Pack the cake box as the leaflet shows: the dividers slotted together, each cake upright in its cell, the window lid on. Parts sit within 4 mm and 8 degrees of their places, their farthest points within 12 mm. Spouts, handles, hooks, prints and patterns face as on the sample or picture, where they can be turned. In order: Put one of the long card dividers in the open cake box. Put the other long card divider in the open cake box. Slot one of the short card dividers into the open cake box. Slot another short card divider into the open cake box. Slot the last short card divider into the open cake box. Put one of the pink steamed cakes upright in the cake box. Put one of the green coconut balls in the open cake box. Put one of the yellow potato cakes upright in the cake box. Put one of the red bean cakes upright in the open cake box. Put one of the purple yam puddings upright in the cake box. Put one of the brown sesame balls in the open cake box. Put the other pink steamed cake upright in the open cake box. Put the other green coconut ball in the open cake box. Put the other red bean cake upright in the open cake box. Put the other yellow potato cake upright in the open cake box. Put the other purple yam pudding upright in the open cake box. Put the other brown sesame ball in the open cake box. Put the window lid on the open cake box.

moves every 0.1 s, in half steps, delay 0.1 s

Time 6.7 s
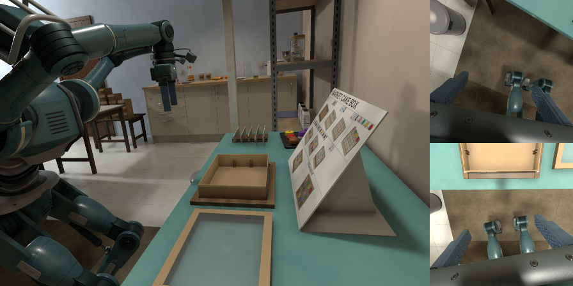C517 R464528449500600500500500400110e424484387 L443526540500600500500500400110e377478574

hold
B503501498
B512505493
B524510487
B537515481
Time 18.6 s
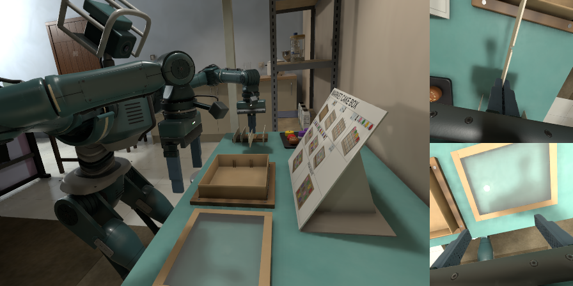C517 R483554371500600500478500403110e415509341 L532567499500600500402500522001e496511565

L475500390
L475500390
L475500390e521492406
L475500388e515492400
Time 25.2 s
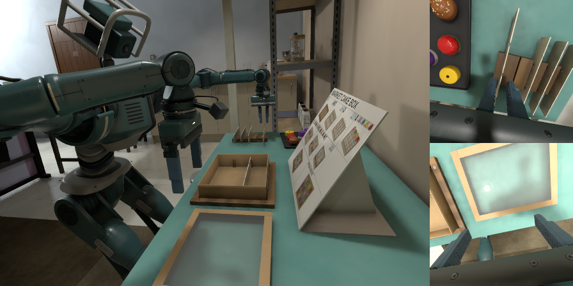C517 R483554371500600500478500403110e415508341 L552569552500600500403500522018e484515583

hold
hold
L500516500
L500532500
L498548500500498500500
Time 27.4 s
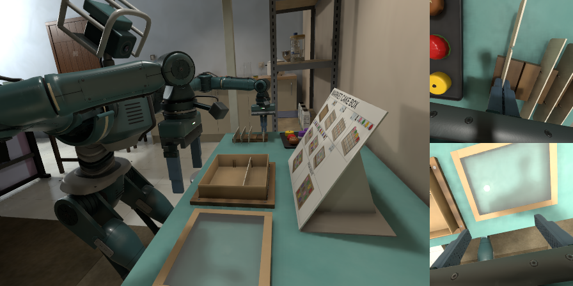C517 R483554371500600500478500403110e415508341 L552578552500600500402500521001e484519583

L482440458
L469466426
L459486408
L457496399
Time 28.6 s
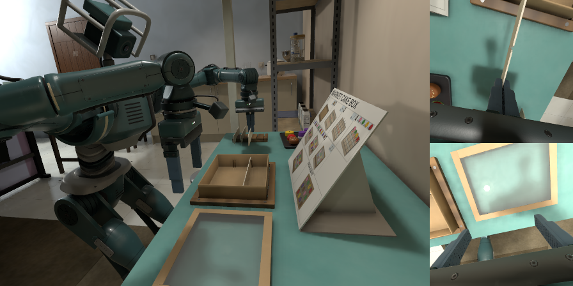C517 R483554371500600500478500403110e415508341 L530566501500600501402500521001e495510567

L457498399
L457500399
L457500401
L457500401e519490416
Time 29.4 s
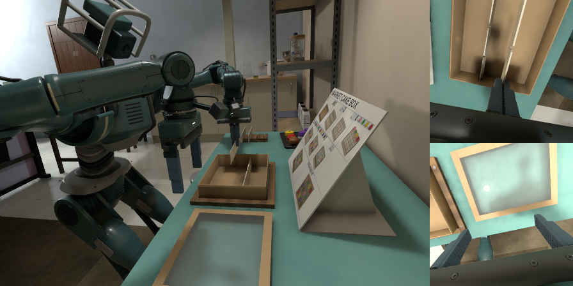C517 R483554371500600500478500403110e415508341 L512566459500600500402500521001e505508533

L467512422e495500422
L477512446
L488508472
hold
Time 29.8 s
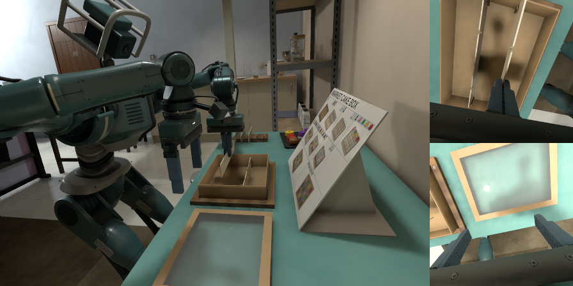C517 R483554371500600500478500403110e415508341 L505568442500600500402500521001e504508517

L500500500
hold
L500502500
L500514502500502498500
L500526504
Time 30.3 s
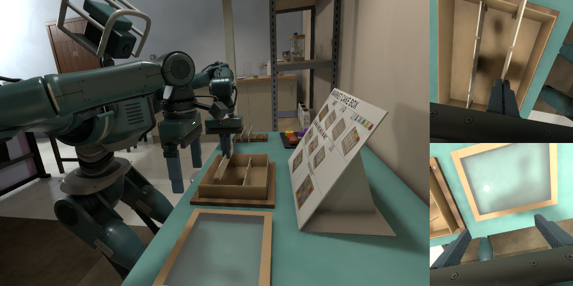C517 R483554371500600500478500403110e415508341 L504569441500600500402500521001e504509516

L500530502
L500530500
L500530500
L500530500
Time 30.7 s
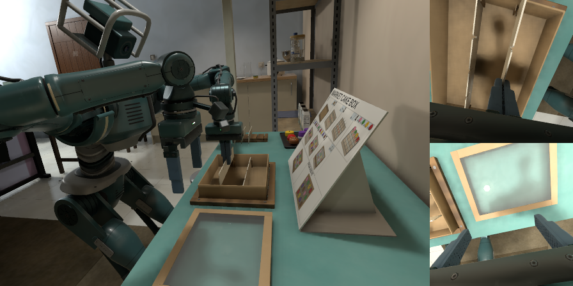C517 R483554371500600500478500403110e415508341 L504575441501600500402501522001e505512516

L500530500
L500530500
L500530500
L500526500
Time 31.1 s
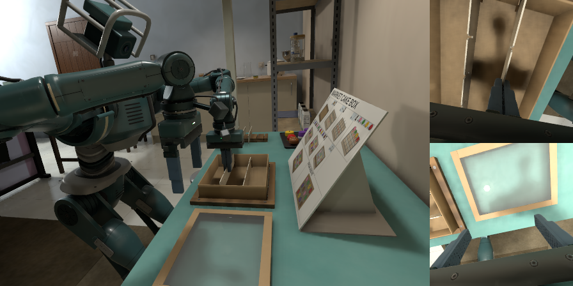C517 R483554371500600500478500403110e415508341 L505581441501600500402501522001e505515515

L500516500
hold
hold
L500504500500500500513
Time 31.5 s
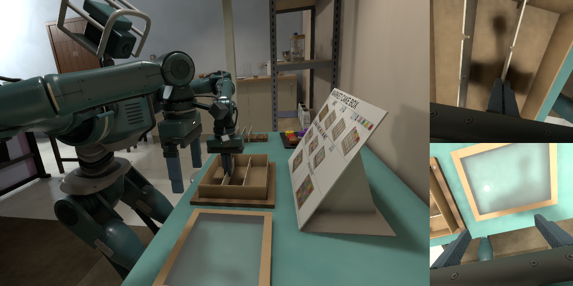C517 R483554371500600500478500403110e415508341 L505584441501600500402501522001e505517515

hold
hold
hold
L498496500
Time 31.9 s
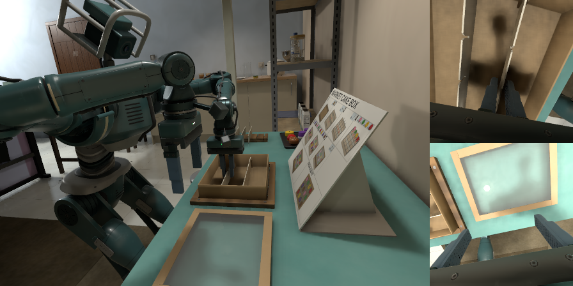C517 R483554371500600500478500403110e415508341 L505585441501600500402501522014e505517515

L500484500
L500468500e498476500
L500450500
L502440506500500500504
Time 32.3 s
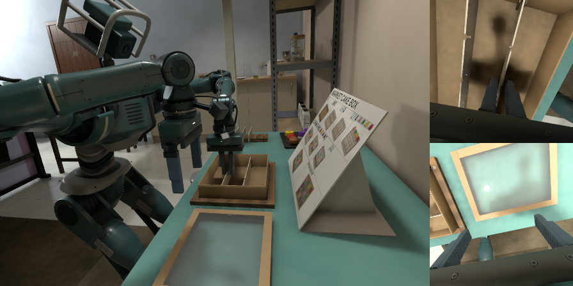C517 R483554371500600500478500403110e415508341 L505582441501600500402501522014e505515515

L506446540
L509460578
L513476600e501482600
L515490606e495488604
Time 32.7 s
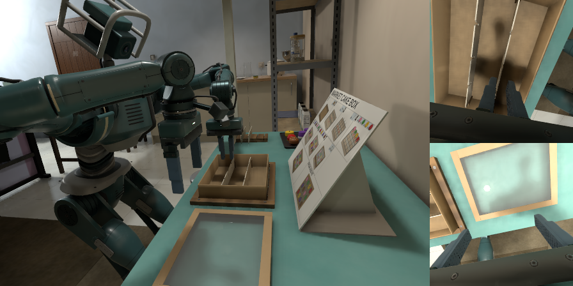C517 R483554371500600500478500403110e415509341 L505571449501600500402501522018e505509524

L513496606
L513498606
L513496606
L515496608
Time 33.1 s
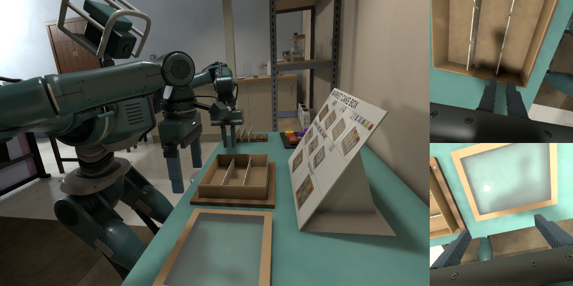C517 R483554371500600500478500403110e415508341 L508569472501600499402501522018e503508547

L513496606e459502598
L513496606e453504591
L513496604e447506587
L515496606e441512585
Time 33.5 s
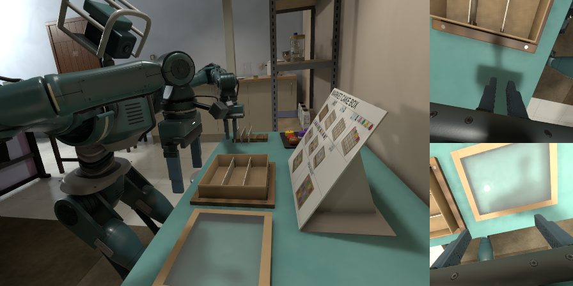C517 R483554371500600500478500403110e415508341 L511568494501600499402501522018e494510568

L513496606e437512577
L515494606
L513496606
L515496608
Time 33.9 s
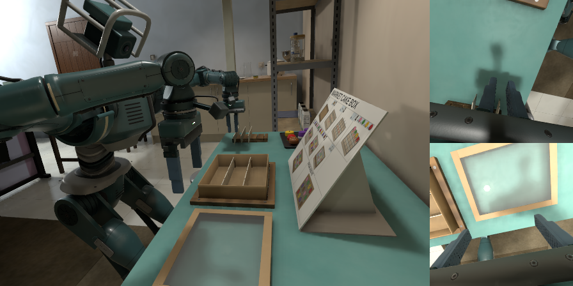C517 R483554371500600500478500403110e415508341 L514567517501600499402501522018e481512585

L515498606
L515500606
L513504606
L513508602
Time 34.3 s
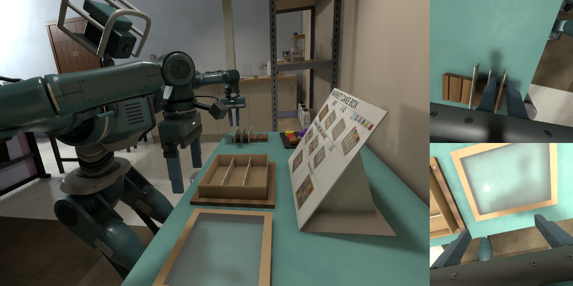C517 R483554371500600500478500403110e415508341 L517567540501600499402501522018e466517596

L511510584
L507508560502500500500
L504504532
L502502510
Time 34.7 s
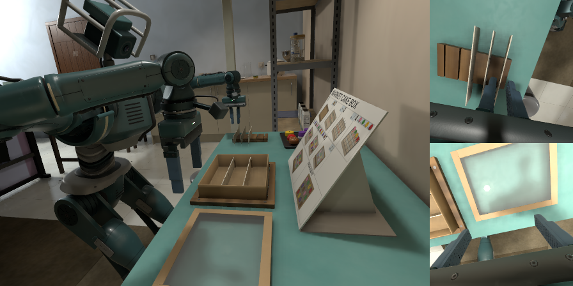C517 R483554371500600500478500403110e415508341 L519569558500600499403500522018e457520601

hold
hold
L500516500
L500534500
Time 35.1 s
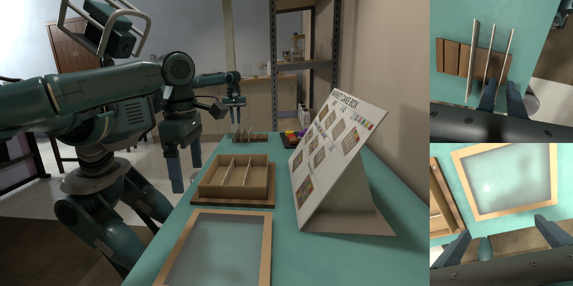C517 R483554371500600500478500403110e415508341 L519569559500600500402500522018e457520601

L500548500500500502500
L498554498
L500550498
L500538500
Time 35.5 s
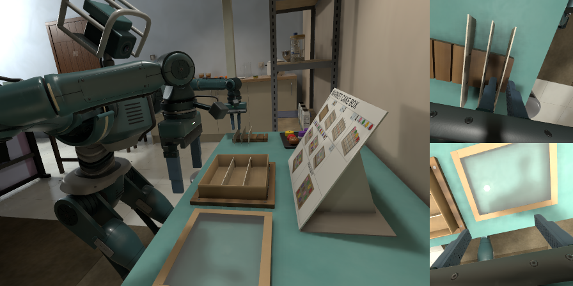C517 R483554371500600500478500403110e415508341 L519578559499600500402499522018e457521601

L500522500
hold
hold
L500500500500500500482
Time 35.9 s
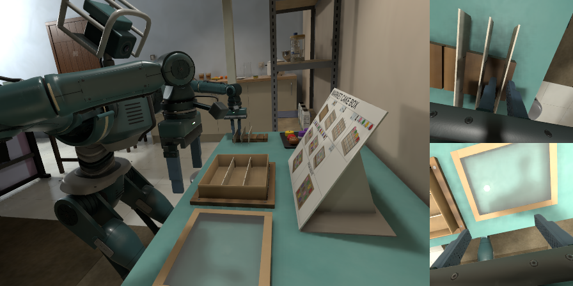C517 R483554371500600500478500403110e415508341 L519583559500600500402500522018e457521601

hold
hold
hold
L500496500
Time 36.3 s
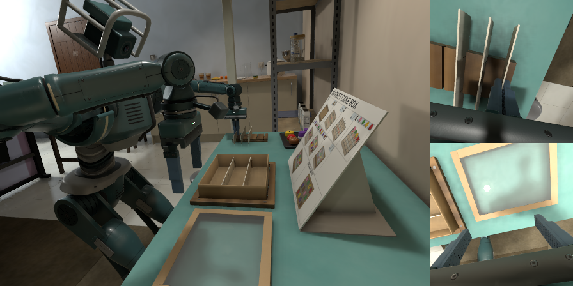C517 R483554371500600500478500403110e415508341 L519583559500600500402500522002e457521601

L500474500
L500450500
L500430494
L500424484500502500500
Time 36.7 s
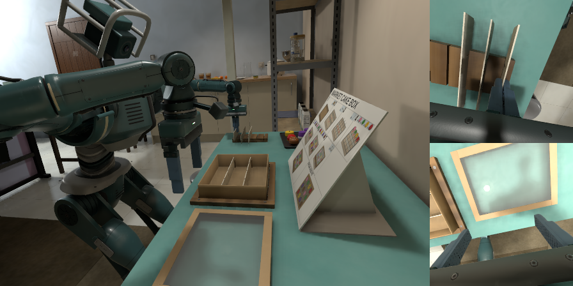C517 R483554371500600500478500403110e415508341 L519578559500600500402500522001e457521601

L500442460500516500500e522482488
L497470434500530500500e536480482
L497490418500538500500e546480477
L497500410500540500500
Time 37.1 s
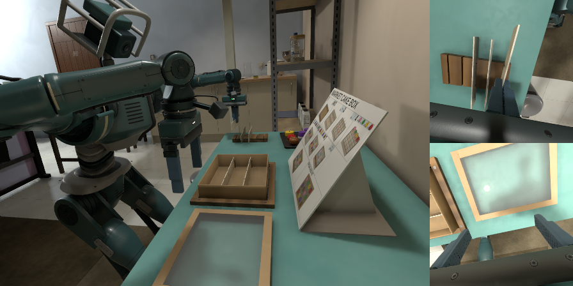C517 R483554371500600500478500403110e415508341 L519566551500600500406500533001e461518599

L497500408500540500500
L495500408500540500500
L497500406498540500500
L497500406498540500500
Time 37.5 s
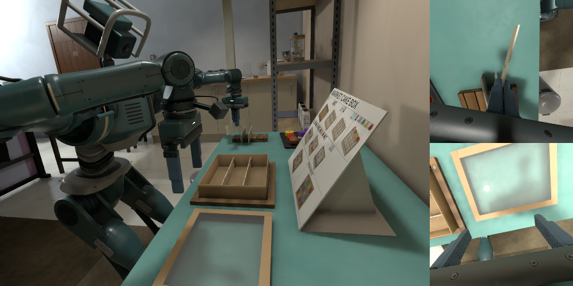C517 R483554371500600500478500403110e415508341 L518566532500600501419500559001e473514591

L497502408500540500500e559482445
L495500408500540500500e557484441
L497500408498538500500e553486437
L497500408498540500500
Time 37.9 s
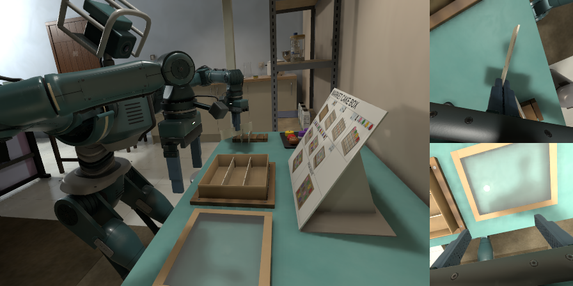C517 R483554371500600500478500403110e415508341 L517566512500600501440499580001e486511580

L497500408498540500500
L497500408500540500500
L497500408500540500500
L497500408498540500500e535492416
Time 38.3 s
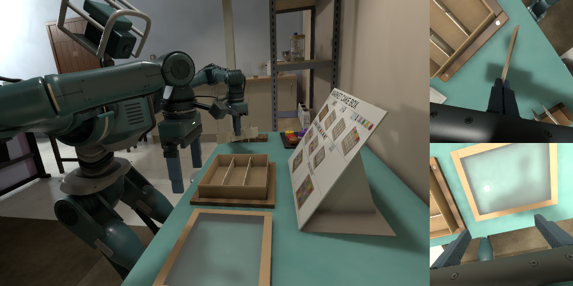C517 R483554371500600500478500403110e415508341 L517566492500600500466499594001e497510564

L495502408498538500500
L495502408498538498500
L497506408500540498500
L499510412500538500500
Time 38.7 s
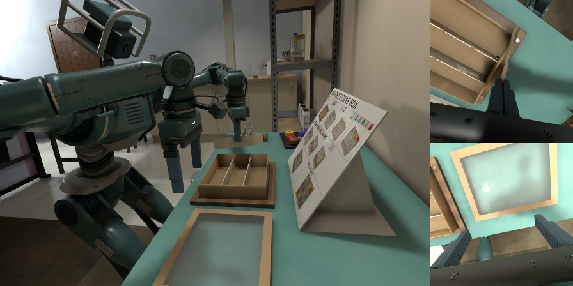C517 R483554371500600500478500403110e415508341 L516566472500600500495500600001e503509546

L497512424498534500500
L497514442498526500500e505506442
L500508466498516498500e500496470
Le500498490
